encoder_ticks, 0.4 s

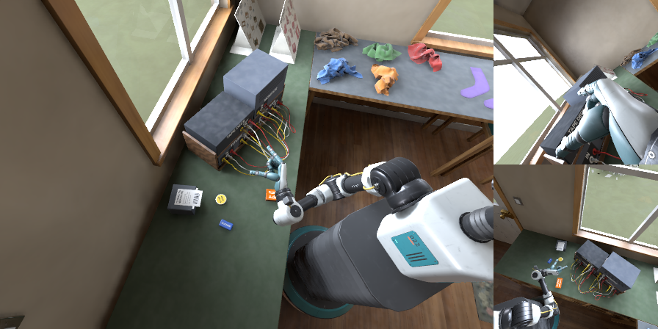R joints -7 19 116 -83 -101 150, 297 -463 308, 51 -86 -2, -83 -50 26, 71, tips 15 -12 123, 15 105 124, 6 44 74, -9 40 66, -21 39 59. Torso joints 345. Base. Camera 541 -104 1054, -22 -43 -88, -92 40 3
1970,2259,3363,1107,904,3754,71,15,-12,123,15,105,124,6,44,74,-9,40,66,-21,39,59,345,0,0,2048

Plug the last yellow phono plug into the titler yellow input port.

1929,2248,3489,1226,939,3734,71,15,-12,123,15,106,124,6,44,74,-10,40,66,-21,39,59,345,0,0,2048
